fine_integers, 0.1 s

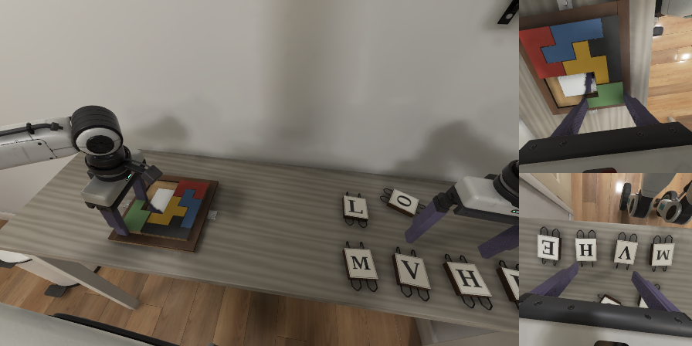R 427 -308 833, 0 0 -100, 0 100 0, 128. L 362 386 793, -2 21 -98, -100 -9 0, 82. Base. Camera 147 18 1260, 66 15 -74, 23 -97 0
42689,-30778,83341,-5,-31415,-3,12800,36184,38560,79319,-22059,20189,2356,8213,0,0,0

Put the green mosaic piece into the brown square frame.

42684,-30781,83341,-7,-31415,-3,12800,36086,38536,78866,-22063,20193,2361,7029,-24,-1,1
